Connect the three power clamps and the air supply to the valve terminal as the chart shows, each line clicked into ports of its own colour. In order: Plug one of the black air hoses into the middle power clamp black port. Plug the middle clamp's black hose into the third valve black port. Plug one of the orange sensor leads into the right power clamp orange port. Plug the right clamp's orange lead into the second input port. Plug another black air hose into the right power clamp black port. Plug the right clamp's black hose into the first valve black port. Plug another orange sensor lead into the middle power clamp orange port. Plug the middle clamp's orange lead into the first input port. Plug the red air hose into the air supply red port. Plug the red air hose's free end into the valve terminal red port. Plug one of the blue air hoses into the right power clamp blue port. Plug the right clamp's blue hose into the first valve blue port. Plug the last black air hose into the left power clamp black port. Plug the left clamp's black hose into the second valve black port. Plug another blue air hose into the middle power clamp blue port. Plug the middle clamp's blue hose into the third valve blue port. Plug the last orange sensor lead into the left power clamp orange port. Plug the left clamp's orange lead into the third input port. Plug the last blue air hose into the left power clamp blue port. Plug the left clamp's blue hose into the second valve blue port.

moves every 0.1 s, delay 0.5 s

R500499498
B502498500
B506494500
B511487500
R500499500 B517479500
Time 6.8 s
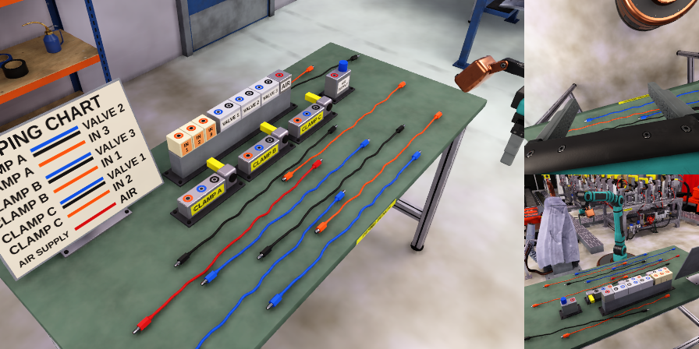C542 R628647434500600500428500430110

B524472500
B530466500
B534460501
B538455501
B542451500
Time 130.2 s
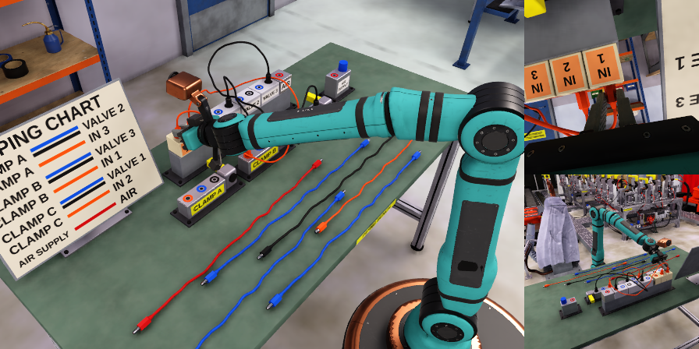C542 R440687503431540560434500425017

R502497501
hold
R502497500
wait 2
R502497500500500500515
R502497500500500500511
hold
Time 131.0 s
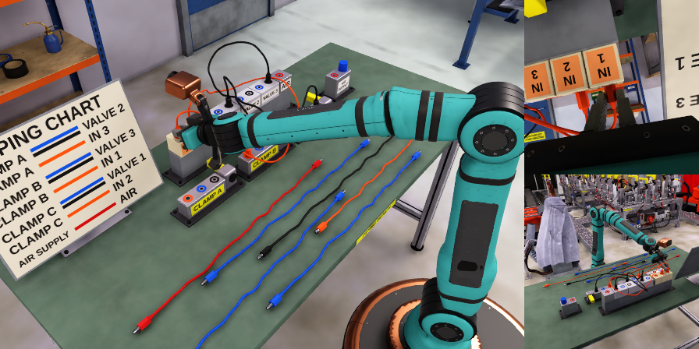C542 R440687503431542560434500425017

hold
R503496499
R506490496
R513479490
R521465482498500499500
R528454476497500496500
R533447473494500493500
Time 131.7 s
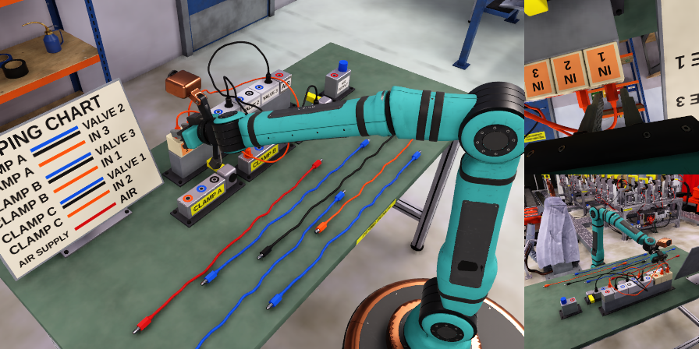C542 R440687503432542560434500425028

R535447472491499489500
R537450472488497486500
R539461474486494484500
R541473478486490483500
R542487483487487483500
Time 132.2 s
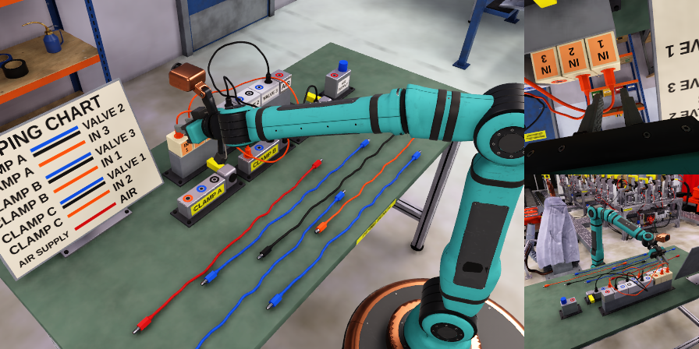C542 R446676498433544559434500425028

R542499487489484484500
R541507490490482485500
R541512492491481486500
R541514494492481486500
R542515494493481486500
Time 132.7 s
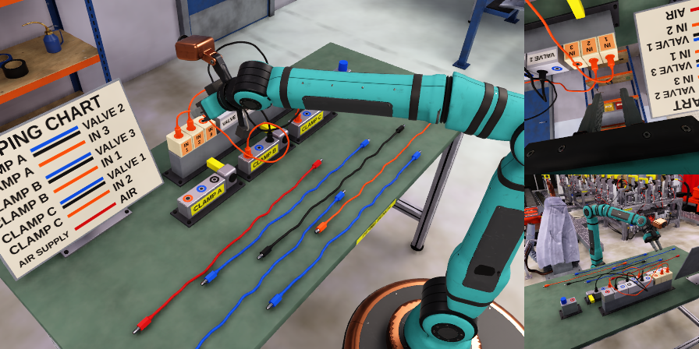C542 R462660488440566546439501421028

R542515494494481485500
R542516494495481485500
R541517496496481484500
R540517498497481484500
R540518501498481484500
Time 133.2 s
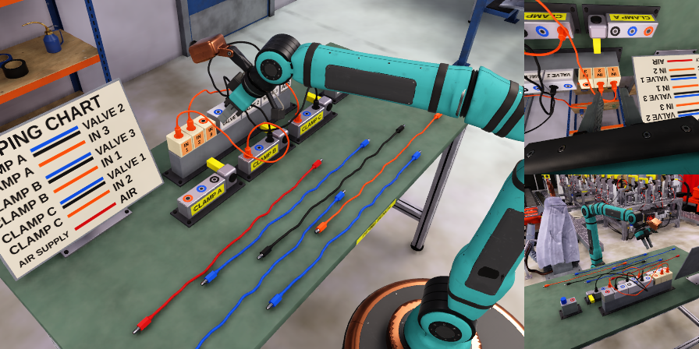C542 R478663484447582523461500408028

R539519503499481484500
R539521505499481483500
R538521507500481483500
R538522509501481483500
R538522509502481483500
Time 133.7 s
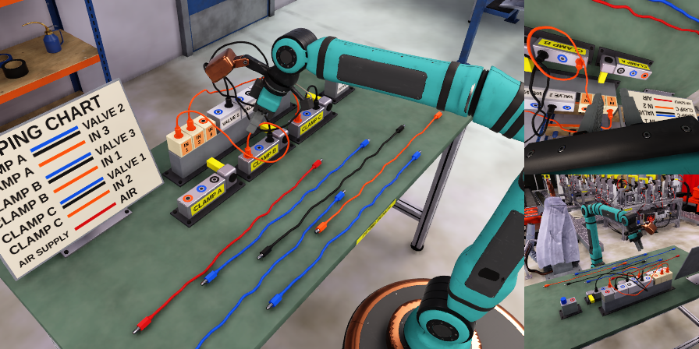C542 R494670482462592505487500401028

R538522510504481484500
R538523510504481484500
R537523511505481484527
R535523512506481484500
R533523514507481484500
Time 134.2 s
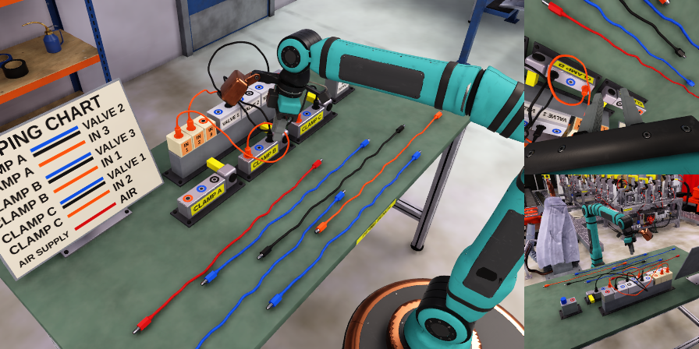C542 R509678485483598497514500401028

R531523518508481485500
R528524521508481486500
R525524524509482486500
R522525527510481487500
R521527529511481487500
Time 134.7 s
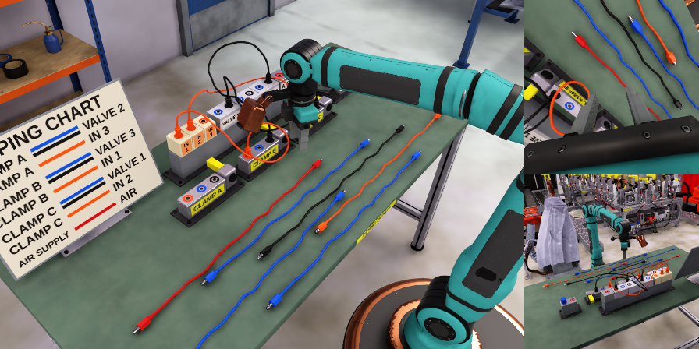C542 R523688489504600502540500408055

R519530528511482489500
R517534526510484490500
R514533521509487492500
R510528515506490494500
R506518508504494497500
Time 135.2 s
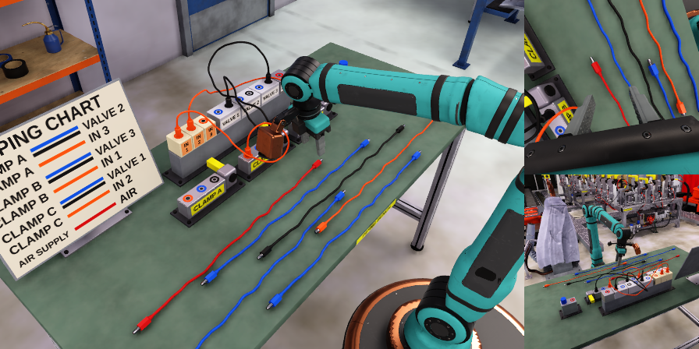C542 R534698498521596517563500422055

R503509503
R502503501
hold
hold
hold
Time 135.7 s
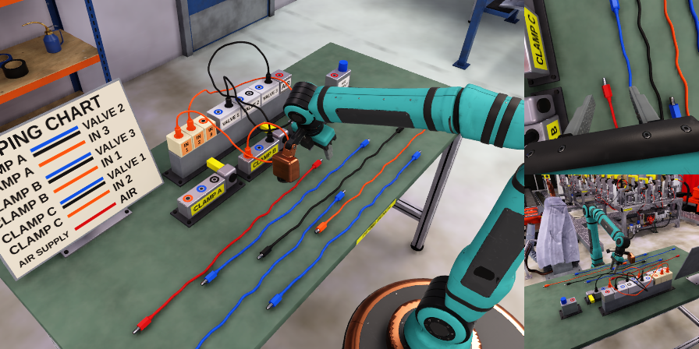C542 R539711507528590532577499436055

hold
hold
R500499499
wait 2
R498503501500500500469
R496508504
R494514505500499500500
R494518506
R496519504
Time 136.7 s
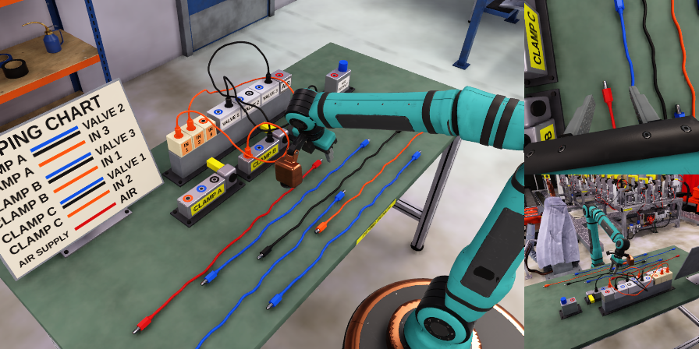C542 R540712508528590534578500437055

R499518502
R500515500
R501513499
R501509499
R501506500
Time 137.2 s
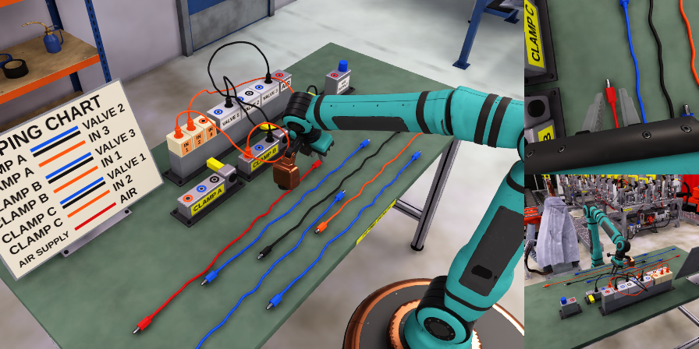C542 R538717509527590534578500438024

hold
hold
hold
R500499499500500500476
hold
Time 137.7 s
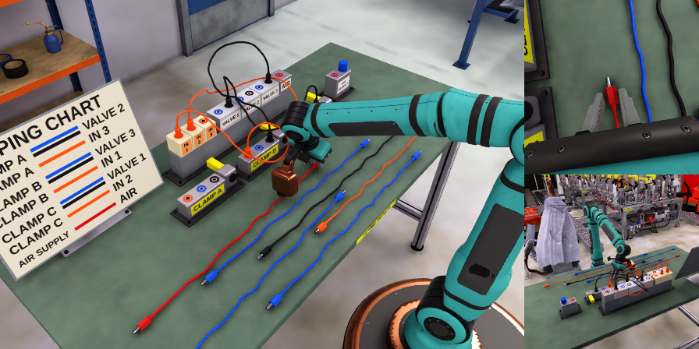C542 R537723510527590534578500438024

hold
hold
hold
hold
R504492501499502501500
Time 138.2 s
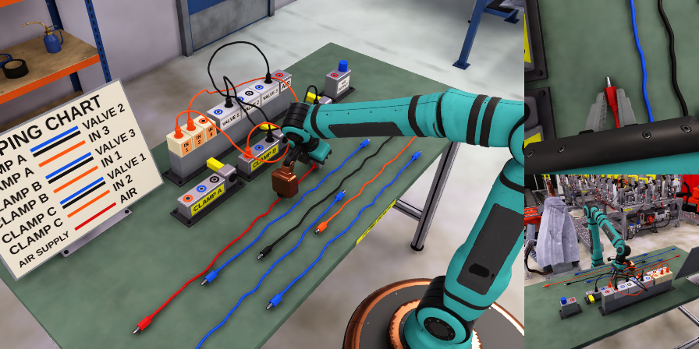C542 R537724510527590534578500438017

R508484503498504502500
R516474508495508505500
R524468513492512508500
R531469517490516511500
R535474520489518512500
R536480521489519513500
R535483522490519513500
R534484522491520514500
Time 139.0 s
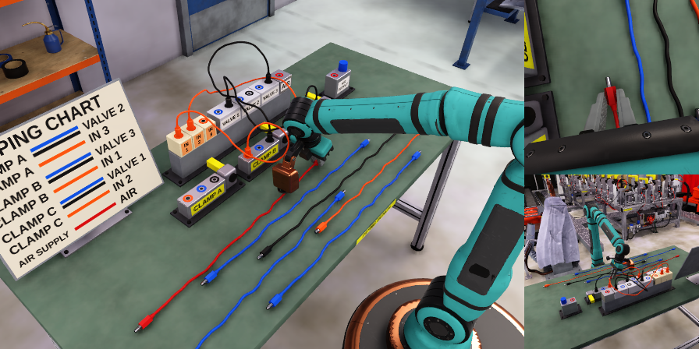C542 R540719511526592530575500434017

R532484524491519514500
R529484527492519515500
R525484531493519515500
R522484533494519516500
R519484535495519516500
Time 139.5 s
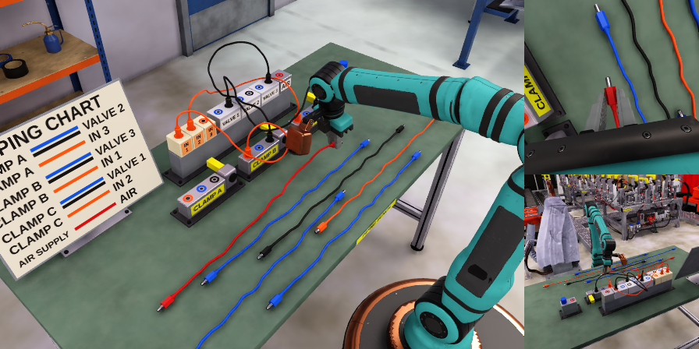C542 R554710519514599510556500417017

R518485536496519517500
R517485537497520517500
R517484538498520517500
R516484538499519517500
R515485538500519517500
